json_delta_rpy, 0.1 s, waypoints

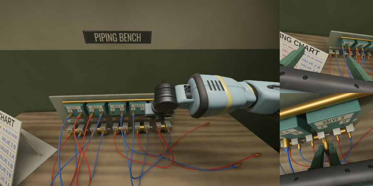R 518 -74 1065, 48 3 -88, 5 -100 -1, 15. L 360 516 1251, 83 -9 -55, -11 -99 0, 110. Base. Camera 169 0 1405, 87 0 -49, 0 -100 0

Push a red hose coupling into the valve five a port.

{"right": {"position": {"x": 4.0, "y": -1.0, "z": 3.0}, "grip": 0.00}, "left": {"position": {"x": 0.3, "y": 0.0, "z": 0.8}, "rotation": {"roll": 0.0, "pitch": -0.5, "yaw": 0.0}}, "base": {"forward": -0.1, "left": 0.4, "turn_left": -0.1}}
